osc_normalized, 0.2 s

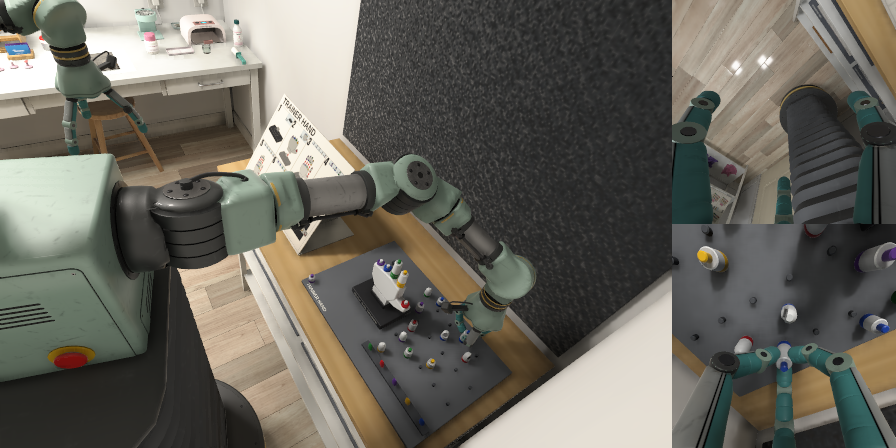R -28 -774 44, 0 0 -100, 72 -69 0, 11, tips 0 -13 144, 11 7 144, -12 7 144. L 482 -13 337, 0 0 -100, 0 -100 0, 142, tips 0 82 147, 71 -41 147, -71 -41 147. Base. Camera -326 -276 820, 65 -26 -71, -27 -96 11

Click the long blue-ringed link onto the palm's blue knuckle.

[0.000, 0.004, 0.082, 0.000, 0.000, 0.000, 0.60, 0.000, 0.000, 0.000, 0.000, 0.000, 0.000, 0.000, 0.000, 0.000, 0.000, 0.000, 0.000, 0.000, 0.000, 0.000, -1.00, 0.000, 0.000, 0.000, 0.000, 0.000, 0.000, 0.000, 0.000, 0.000, 0.000, 0.000, 0.000]
